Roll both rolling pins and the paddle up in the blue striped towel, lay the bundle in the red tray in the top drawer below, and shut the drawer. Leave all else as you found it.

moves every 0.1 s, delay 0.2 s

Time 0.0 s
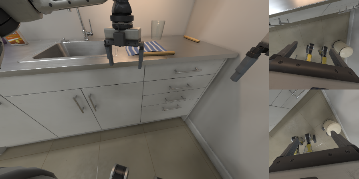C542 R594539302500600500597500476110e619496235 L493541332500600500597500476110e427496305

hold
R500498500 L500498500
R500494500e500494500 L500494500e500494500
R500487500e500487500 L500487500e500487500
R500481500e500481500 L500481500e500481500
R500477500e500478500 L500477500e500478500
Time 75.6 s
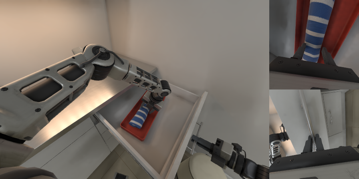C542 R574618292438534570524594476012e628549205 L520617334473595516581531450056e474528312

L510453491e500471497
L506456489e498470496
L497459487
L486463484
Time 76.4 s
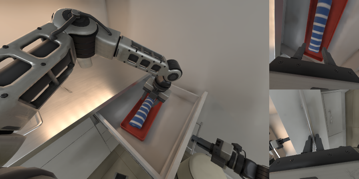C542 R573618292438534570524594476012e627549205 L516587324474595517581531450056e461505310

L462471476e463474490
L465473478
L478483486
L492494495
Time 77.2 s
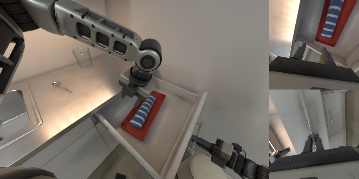C542 R573618292438534570524594476012e627549205 L496571312474595517581531450056e443493306

R482499515
R470499525
R462498532
R458498536
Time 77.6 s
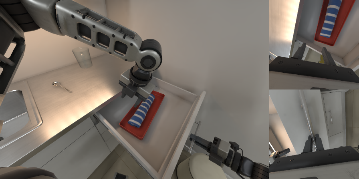C542 R571618295438534570525594476012e627551207 L496571312473595517581531450056e443493307

R457498537500500502500 L499500500
R458498537500500501500
R458498536
R459498536
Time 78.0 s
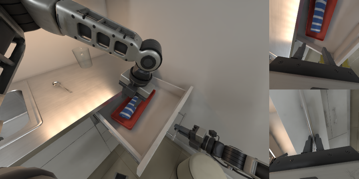C542 R555618309437534570524594476012e623563218 L496571312473595517581531450056e443493306

R459498536
R459498536
R459498536
R459497536
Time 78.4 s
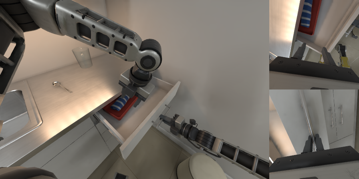C542 R536618325437534570525594476012e612574237 L496571312473595517581531450056e443493306

R459497536
R460497536
R460497536
R460497536500501500500
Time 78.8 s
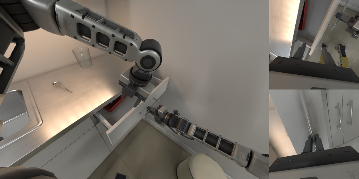C542 R519618341437534570525594476012e598579253 L496571312473595517581531450056e443493306

R461497536
R462497534
R466497531
R475497523
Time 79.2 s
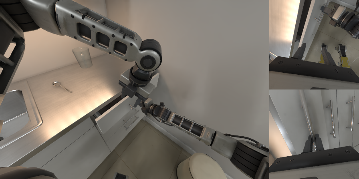C542 R504618354438534570525594476012e585579264 L496571312473595517581531450056e443493306

R483496515
R488496511
R490496510
R494496506
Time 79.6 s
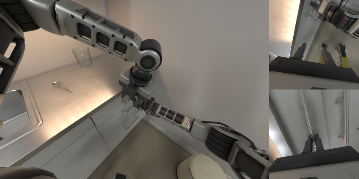C542 R492618364438535570526594476012e569574274 L496571312473595517581531450056e443493306

hold
R500496500500500501500
hold
hold
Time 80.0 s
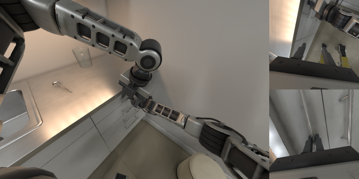C542 R490618366438535570526594476012e567573275 L496571312473595516581531450056e443493306

R500499499500500500500
hold
hold
hold
R500499499500500500528
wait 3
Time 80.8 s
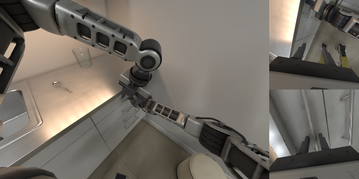C542 R490617366438534570526594477040e567573275 L496571312473595517581531450056e443493306

R502502500
R508496492499500501500
R517489482
R523485476e536515477
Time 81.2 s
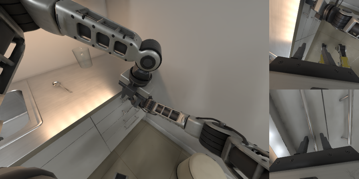C542 R491617365438535570525594476040e569574274 L496571312474595516581531450056e443493306

R523484476e532516473
R522482476 L500500500
R521478476
R521474476
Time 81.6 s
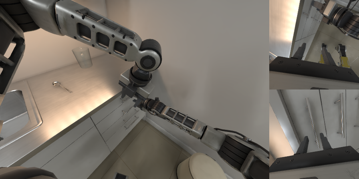C542 R501610355438535570525594476040e584579264 L496571312474595516581531450056e443493306

R519471478
R513480485
R505492494
hold
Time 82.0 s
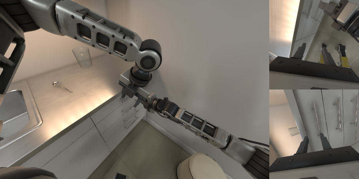C542 R509599346438535570525594476040e595578257 L496571312473595517581531450056e443493306

hold
hold
hold
hold
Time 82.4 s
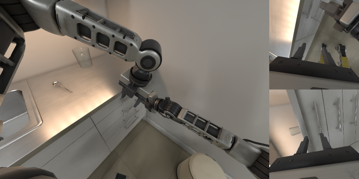C542 R509599345438535570525594476040e595578257 L496571312473595516581531450056e443493306

hold
hold
hold
hold
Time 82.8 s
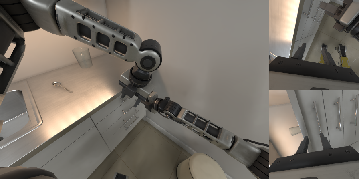C542 R509599345438535570525594476040e595578257 L496571312473595517581531450056e443493306

done
